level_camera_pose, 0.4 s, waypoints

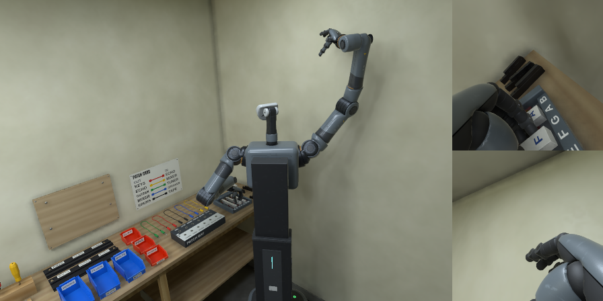R 509 -25 1566, -36 42 83, 27 -81 52, 96, tips 17 -13 122, 29 106 123, 6 107 125, -18 107 121. L 5 1007 1834, 1 100 3, -73 3 -68, 21, tips 17 -26 123, 25 -63 125, 6 -64 124, -13 -42 56. Base. Camera 1916, -3 32 95, 100 8 0
R627494642464542583527419552096t500500500i500500500m500500500r500500500 L501752708501600503427503432021t500500500i500500500m500500500r500500500 B500500500

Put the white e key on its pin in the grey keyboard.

L499743719501600503427503432037t500507500i501490500m500490500r500501505
